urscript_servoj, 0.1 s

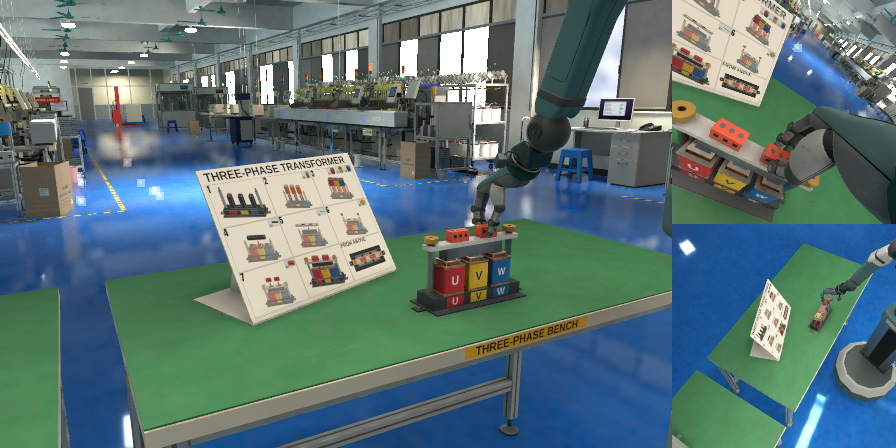R joints 68 30 130 -18 13, 258 -435 151, 14 2 -99, 19 -98 1, 14, tips 16 31 124, 25 59 125, 7 61 124. Torso joints 716. Base. Camera 689 616 416, -11 -97 -23, -99 11 -1
servoj([1.1905, 0.5290, 2.2682, -0.3206, 0.2320])
rq_move(218)
set_thumb([0.016, 0.031, 0.124])
set_index([0.025, 0.059, 0.125])
set_middle([0.007, 0.061, 0.124])
set_torso([0.716])
set_base([0.000, 0.000, 0.0000])

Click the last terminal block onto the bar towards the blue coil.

servoj([1.1909, 0.5686, 2.2580, -0.3392, 0.2304])
rq_move(254)
set_thumb([0.020, 0.071, 0.104])
set_index([0.020, 0.038, 0.116])
set_middle([0.005, 0.043, 0.115])
set_torso([0.715])
